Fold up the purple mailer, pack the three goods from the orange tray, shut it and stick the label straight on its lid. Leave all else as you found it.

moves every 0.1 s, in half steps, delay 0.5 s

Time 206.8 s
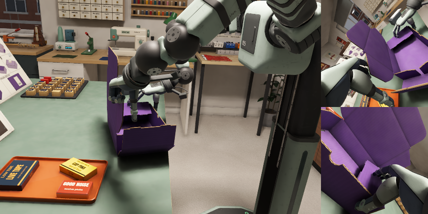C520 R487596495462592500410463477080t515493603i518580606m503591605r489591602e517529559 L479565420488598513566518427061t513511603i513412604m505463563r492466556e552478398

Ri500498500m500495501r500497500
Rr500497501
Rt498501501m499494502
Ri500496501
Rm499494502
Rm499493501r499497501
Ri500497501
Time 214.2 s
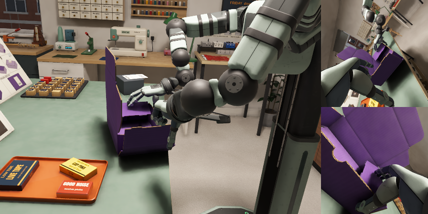C520 R487597495459591502411461477081t513492603i518589604m504590605r490590602e517528558 L506574408476594524533531411061t512511603i514411604m505464569r492467559e564486385

Rt500501500 Lr500488498
hold
Rm501483502r500499501
hold
hold
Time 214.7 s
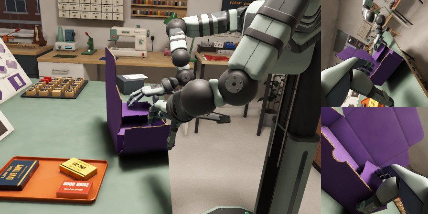C520 R487597495459591502411461477081t513493603i518589604m504590605r489590602e517528558 L506574408476594524533531411081t512511603i518411604m503415606r489416603e564486385

hold
hold
Rr500499500
hold
hold
hold
Rm501483503
Rt501501500
hold
hold
Rm501482502
hold
Rr500499500
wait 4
Rm500482501
hold
hold
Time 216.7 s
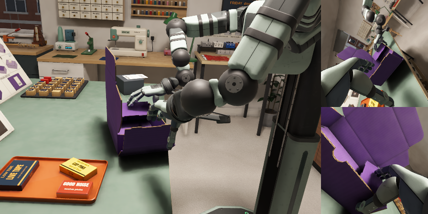C520 R487597495459591501411460476081t513492602i518589604m503590605r489590602e517528558 L506574408476594524533531411081t512511603i518411604m503411605r489410602e564486385

hold
Rr500499501
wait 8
Rr500500499
Rm501483502
hold
Rt500501501 L501510504t500497501i500507501m500504500r500504500
L503536510498502500500t500494501i500509501m500507500r500507500
Rr500500501 L501558520498502502500t500491501i500508501m500510500r500510500
Rt500502500 L496564530i500506500m500507500r500506500
L494552529497500504500t500495500i500506500m500506500r500506500
L498526518t500495500m500505500r500505500
Li500502500m500502500
Lt500488500i500506500m500504500
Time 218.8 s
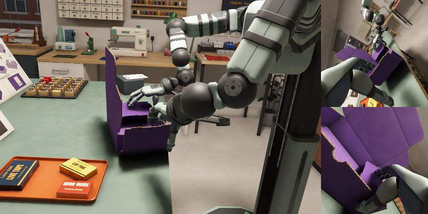C520 R487597495459591501411461476081t513492603i518589604m503590605r489590602e517528558 L506579409477594524532531410077t513507604i518418605m503416605r489415602e561490385

Rr500499500 Lt500498500i500500501m500501500
L500500502i500499500
Rm501482501
hold
hold
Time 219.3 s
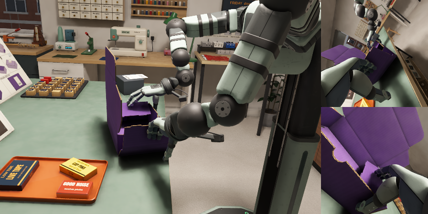C520 R487597495459591501411461476081t513492603i518589604m503590605r490591602e517528558 L505588413475594523531530410062t513498604i518425605m503424605r489424602e558495385

L493492521500498502500
L486484543497498506500
L485480554497498508500
L485482554497498506500
L483484554497498506500
Rm500482502 L483490554497498508500
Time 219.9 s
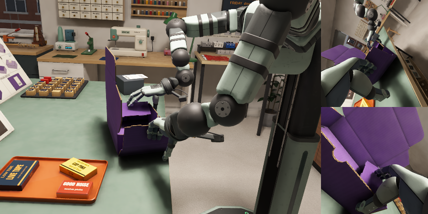C520 R487597495459591501411461476081t513492603i518589604m503590605r490590602e517528558 L505588413475594523531531410059t513496604i518424605m503425605r489424602e557494386

L485496554497496508500m500499501
L485502554497496508500
L485510554495496509500
L485516552492498511500m500501500
L485522550491498509500
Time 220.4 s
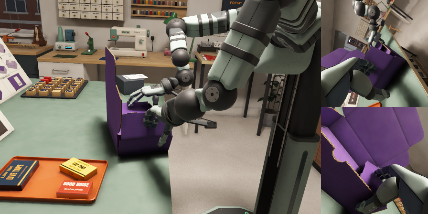C520 R487597495459591501411461476081t513492603i518589604m504590605r490590602e517528558 L501584427469593520531530410059t513496604i518425605m503425605r489424602e553489391

L486528547487496506500
Rt501501500 L484528532485496504500
L481526518483498504500
L485526508482500502500
Rr499499500 L491528507480500499500i500500501
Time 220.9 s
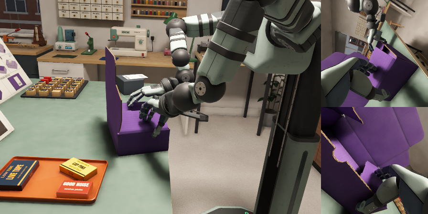C520 R487597495459591501411461476081t513492603i518589604m503590605r490590602e517528557 L496586440460591515531529410059t513496604i517426605m503424606r489424602e546490396

L495530507480500499500
L499528506480500499500i500501501
L501518504
Rr500499500 Li501502500
L500500502498498500500
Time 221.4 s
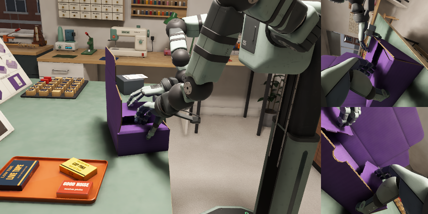C520 R487597495459591501411461476081t513492602i518589604m503590605r490590602e517528557 L492593446457590502532517407060t513496604i518424605m503425606r489424602e538492404

hold
Rr500499501 L500500502i500502500
hold
hold
Li500502499
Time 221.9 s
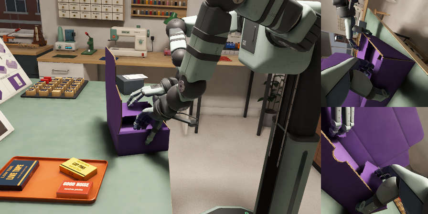C520 R487597495459591501411461476081t513492602i518589604m503590605r489590602e517528557 L492598446458590492533507406060t513496604i517424606m503425606r489424602e536493408

hold
hold
Li501501500
hold
hold
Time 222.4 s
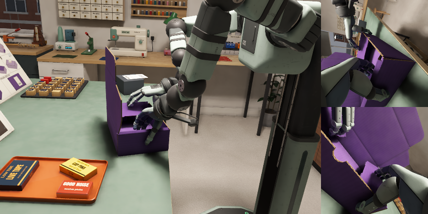C520 R487597495459591501411461476081t513492602i518589604m503590605r489590602e517528557 L492597446458590491533507406059t513497604i517425605m503425606r489424602e535492408

hold
Rm500482502 Li500500501
Rm500482503r501499500
hold
Rt500501500
Rr500499500
hold
Rr499500500 Li501501500
Rm501482501
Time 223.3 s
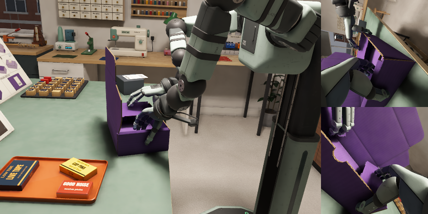C520 R487597495459591501411460476081t513492602i518589604m503590606r490590602e517528557 L492597446458590491533507406059t513497604i518424605m503425606r489424602e535492408

hold
hold
Rr500501500 Li500501500
Rm500483501
hold
hold
Rr500499500
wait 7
Rr500499501
Rm501483502
hold
hold
L500504498t500497500m500503500r500504500
Rr500499500 L501506496t500495500i499500500m500505500r500506500
L501508494502502500500t500495500i499500500
L501506494t500495500i500501500m500505500r500506500
L501508494t500495500i501500500m500505500r500505500
L501508494m500500499r500505500
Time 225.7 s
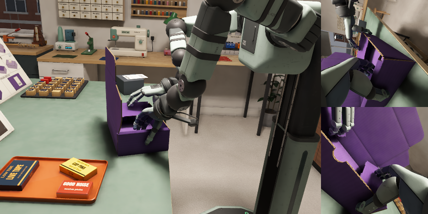C520 R487597495459591501411461476081t513492602i518589604m504590605r490590602e517528557 L492598446458590491533507406059t513496604i518425605m503425606r489425602e535493408

L503508494502500500500t500496500m500499500r500505500
L503506494t500496500r500505500
L503506492502500500500t500496500r500505500
L501506492t500496500r501500500
L503506492502500500500t500496500
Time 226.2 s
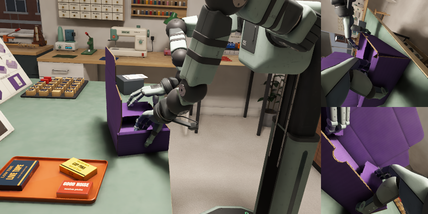C520 R487597495459591501411461476081t513492602i518589604m504590605r490590602e517528557 L492600444457590493532508406049t513489604i518425605m503431606r489433602e536495407

L503506492
Rm500483501 L503506490504498503500t500497500r500501500
L503504490t500497500r499500500
Rr499498500 L503504490502500500500t500497500
L503504492502500500500t500497500r500501500
